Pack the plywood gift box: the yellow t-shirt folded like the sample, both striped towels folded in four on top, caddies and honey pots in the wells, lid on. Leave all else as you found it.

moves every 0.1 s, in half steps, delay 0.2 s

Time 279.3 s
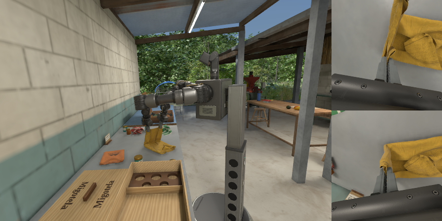C511 R480614611471595509560526424004e538519643 L454614590497595531560526424004e460535510

R489500507 L491502507 B495500500
R493500505 L493498505 B496500500
R496500504 L496498504
hold
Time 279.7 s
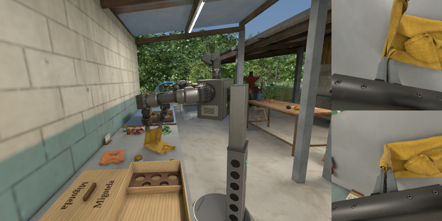C511 R480614611471595509560526424004e540519642 L454615591497595531560526424004e462535510

hold
hold
R500500500
hold
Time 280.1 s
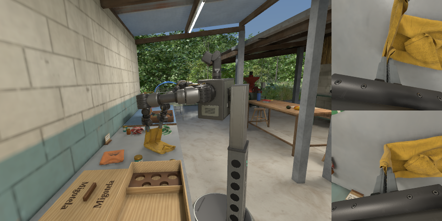C511 R480615611471595509560526424004e540519641 L454614591497595531560526425004e462535510

R504500498 L502500496
R509504489 L509504489
R518510478502500502500 L518510478502500502500
R530516463504500502500 L529516465504500504500
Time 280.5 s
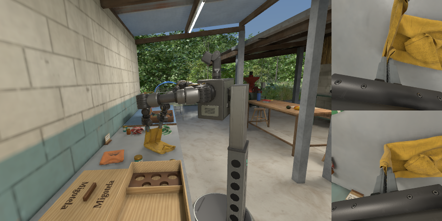C511 R480615611471595509560526424004e540520641 L454614590497595531560526425004e462536510

R539520451506500503500 L537520451504500504500
R543522446508500503500 L543522446504500504500
R543522446508500503500 L543522446506500505500
R543522448506500503500e486510458 L543522448
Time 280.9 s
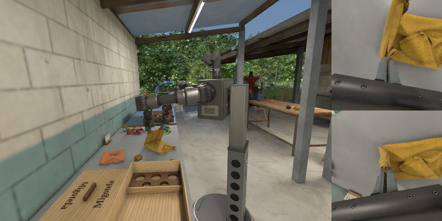C511 R486618604469594512560529425004e538522638 L460618583495594532559529425004e461539500

R541524448506500503500 L543526448504500504500
R541528450506500503500 L543528450504498504500
R539530451506500503500 L541532452504498504500e507520450
R536538455506500503500 L536538455504500504500
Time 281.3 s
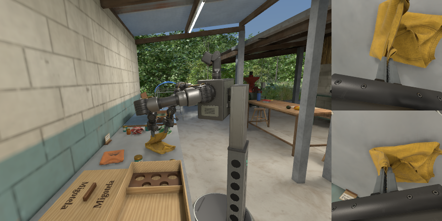C511 R494622594467593515559533426004e535525629 L468622573492593535559533426004e462544489

R534544457506500503500 L534544457504500504500
R534548459506502503500 L532548459506500505500
R532548461506502505500 L532548459506500505500
R532548461506500505500e500560454 L532550461504500504500
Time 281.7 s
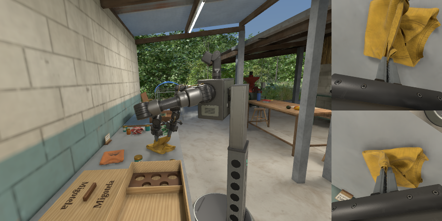C511 R501630585466592519559536427004e533532619 L475630564489592537558536427004e464549481

R532550463506500503500e507580469 L530550463504500504500
R527546470506500503500e514592479 L525548470504500504500
R518542480e516580483 L518542478504500504500
R511530485504500502500e513558489 L511530485
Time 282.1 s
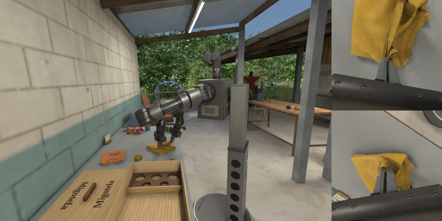C511 R507640577464591522557540428004e534546612 L481640557486591540557540428004e468557473

R509522491e511540493 L507522491502500502500
R505512494 L504510496
hold
R500500500
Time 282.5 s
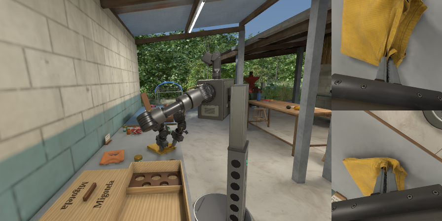C511 R509645575464590524557542429004e536554611 L483645554485590541557542429004e470560470

hold
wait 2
R502500496496500498510 L504500498496498498510
R505500492493500493529 L507500495492498495529
R509500491489500489500 L511500491487498493500
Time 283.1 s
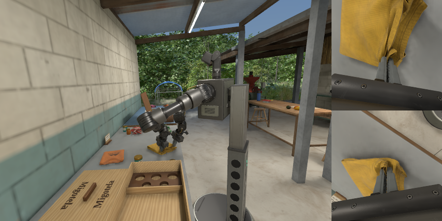C511 R510646575464590524557542429004e536555611 L483646554485590541556542429004e470560470

R511500489487502487538 L513502487483500490538
R513500487487502487500 L513502487483500490500
R511500487489500487516 L509500487485498491516
R509500491491500491500 L507500491488498495500
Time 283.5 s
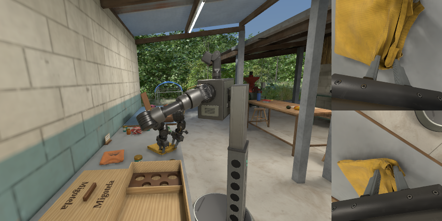C511 R511646572470594517559532426046e537555615 L485646552489594533559532426045e468558476

R505500494493500493500 L505500492492498495500
R502500496 L502500496494500497500
hold
hold
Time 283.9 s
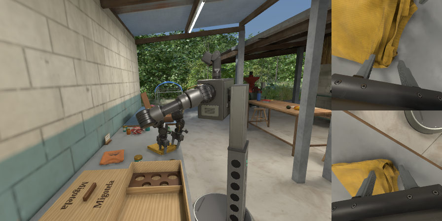C511 R513646571476596512561525424055e537556617 L487646550493596526561525425054e467557479

hold
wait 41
R502502500500502498500 L500502500
R502506500498502496500 L500506502498500500500
R500510500497500494500 L500510504494500497500
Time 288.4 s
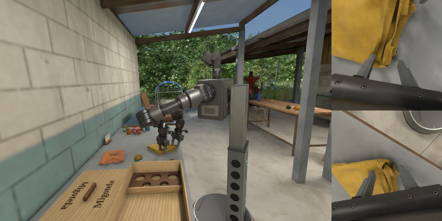C511 R513646571477596512561524424055e537556617 L487646550493597525561524424054e467557480

R500512502495500493500 L498512504492500497500
R500514504495500491500 L495514506490500497500
R500514502495502491500 L498514504490500497500
R500512502497502494500 L498512504492500497500
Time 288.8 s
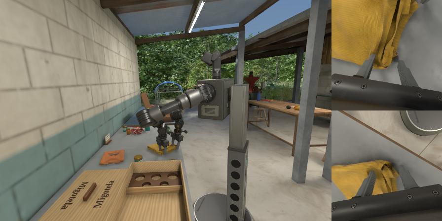C511 R513648571481598509561519423055e538557618 L486648551495598521561520423054e466558484

R500510500497500494500 L498510502494498497500
R500508500498500496500 L498508502494500497500
R500504500498500496500 L500504502
L500502502498500500500
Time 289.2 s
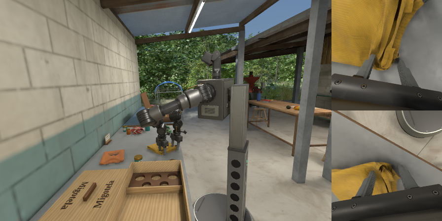C511 R512650571485599507562515423055e538558619 L486650551496599516562515423054e466558488

hold
R500500500
hold
hold
R500502500 L500502502
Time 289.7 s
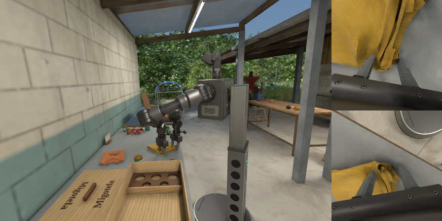C511 R513650571486599507562514423055e538558619 L486650552497599515562514423054e466558488

R500504500
R500506500 L500504500
hold
R500506500
L500502502
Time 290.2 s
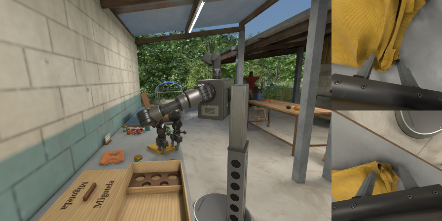C511 R513651571486599507562514423054e539559619 L486651552497599515562514423054e466559488

L500504502
hold
R498506502500500500492 L500504502500500500492
R498506504 L498504504
R495504506500500500484 L495504506500500500484
R493504509 L493504507
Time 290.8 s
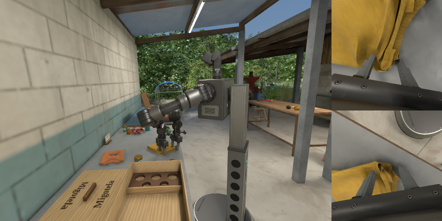C511 R512651571487599507562514423055e539559619 L486651552496599515562514423054e466559489

R495504508500500500490 L495502506500500498492
R495504508 L495504506
R497504506500500500492 L495504506500500500492
R495504508 L495504506
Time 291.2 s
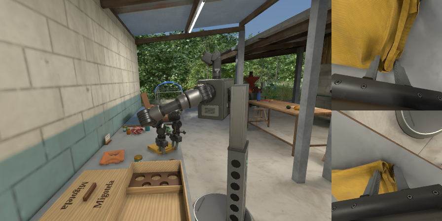C511 R512651572486599507562514423030e539559619 L485651553497599516562514423031e466559489

R495506508498500500490 L496506504498500500491
R495506508 L495506506
R495506508500500500493 L495506506498500498493
R495506508 L495504506
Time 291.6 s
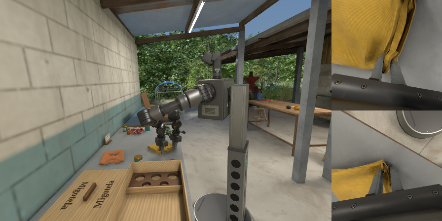C511 R511651573486599507562514423015e539558621 L484651554496599516562515423016e466559491

R495506508500502498495 L496506504500500498495
R495506510500502498495 L493506505500500500495
R495506510
L496504504
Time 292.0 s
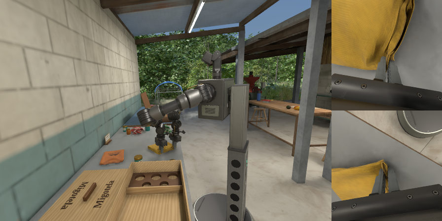C511 R510651574486599507562514423008e539558621 L483651555497599516562514423006e466559491

R497504506
hold
hold
R500506504
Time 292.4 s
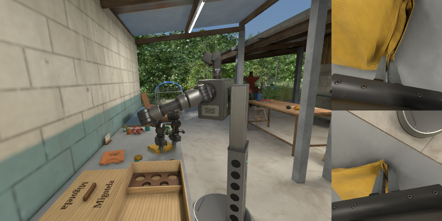C511 R510650574486599507562514422008e539558621 L483651556496599516562514423006e466559491

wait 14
R495492508500500502500 L496492502502500500500
R493478511502498504500 L494476503
R488458519501498506500 L491456507506500501500
R484444521503498506500e488446517 L489442511506500501500
R481434526503500506500e484428517 L484434517508500501500
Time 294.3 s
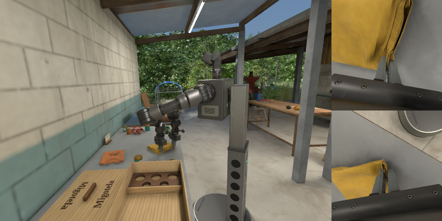C511 R509647576484598507562516423008e538555623 L482647556496598517562516423006e465556490

R479434526504500504500e487428515 L480434522506500501500
R479436530504500504500e490424519 L477436526506500501500
R477438530502500504500e493426515 L477436530
R477438530504500504500 L477436530504500502500
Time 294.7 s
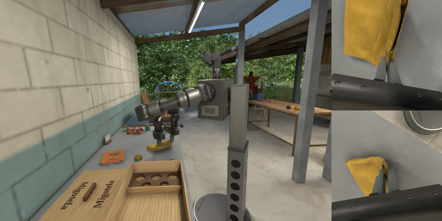C511 R505634581480598509561520424007e536542627 L478634560496597522562520424006e463549490

R477438528504500504500 L477436530506502503500
R477436530503500506500e501434514 L477438530506502503500
R477440532503500506500e503426512 L475440530506500501500
R473440534503498506500 L473440534506500503500
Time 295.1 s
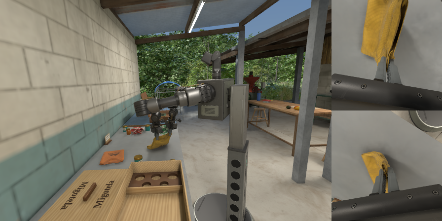C511 R501623586477597511561523424007e535533629 L475623565495597525561522424006e462543491

R473444536504498504500 L473442536506500503500
R470442537504500504500 L472444538506500503500
R472444540506500505500 L470444537506500503500
R475444534506500505500 L473444534508500505500
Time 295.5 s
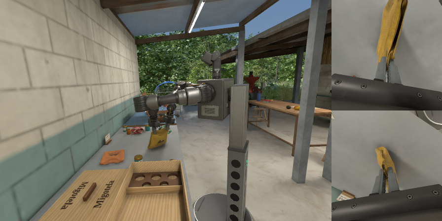C511 R495611593473596513560527425007e537518633 L469610572494596529561526425006e461535494

R477442528506500505500e511452511 L477440530508500505500
R484436519504500504500e512434499 L484436519506500505500e500452504
R493432509504500504500e513426491 L493434509504500504500e500436500
R500430502506500505500e513432489 L500430502504500504500e503434492
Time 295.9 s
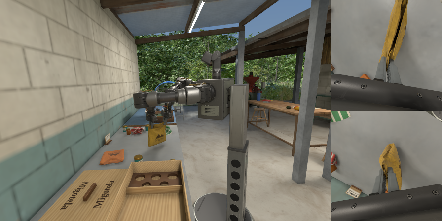C511 R490599599471594515560531426007e539509635 L464599578492594533560531426006e461528496

R504428496506500505500e513440487 L504428496506500503500e503444486
R505430494506500505500e518430482 L505428494504500502500e506440482
R503430494e520428478 L505430494504502502500e507438485
R504438496504500502500e520440482 L502436496504500502500
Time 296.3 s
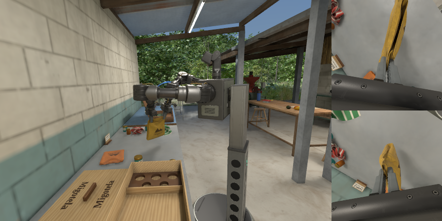C511 R490587599468593518559534427007e541499634 L464587578490593535559534427006e461519495

R504448496504500502500e515458489 L502448496504500502500
R504462498e513468491 L502462498
R500472498e511472489 L502474498e504474496
R500486500e507482493 Le504480498
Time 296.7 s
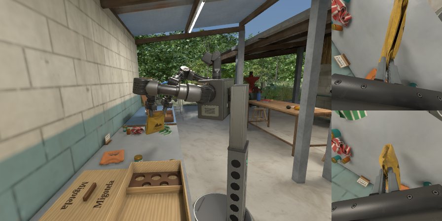C511 R491576598466592520558537428007e544488630 L465576577488592538558537428006e462509492

L500494500
hold
hold
hold
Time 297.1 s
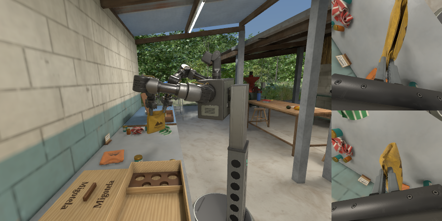C511 R491573598466592520558537428007e546484629 L465573577488592537558537428006e463506492

hold
hold
hold
hold
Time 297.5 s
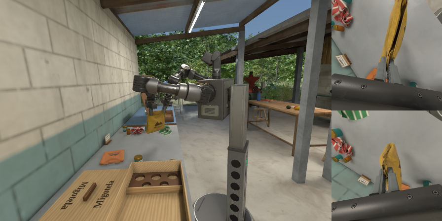C511 R491573598466592520558537428007e546484629 L465573577488592537558537428006e463506492

hold
hold
hold
hold
